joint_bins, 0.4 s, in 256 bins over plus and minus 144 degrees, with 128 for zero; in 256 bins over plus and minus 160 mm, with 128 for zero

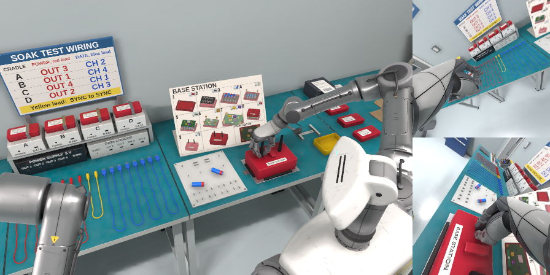R joints 102 76 -114 115 119 -25 -28, 599 -253 81, 0 0 -100, 43 90 0, 6, tips 16 38 134, 25 59 135, 6 60 134, -11 47 60. L joints 5 92 44 119 97 -100 32, 439 512 389, 0 0 -100, -100 0 0, 0, tips 27 -85 103, 30 -114 134, 6 -44 70, -11 -41 63. Torso joints 625. Base. Camera -113 455 998, 65 -40 -65, -54 -84 -1

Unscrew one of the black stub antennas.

119 125 142 118 140 109 101 0 128 129 128 128 128 128 128 128 128 128 128 128 128 128 128 128 128 128 128 0 128 128 128 128 128 128 128 128 128 128 128 128 127 128 128 128
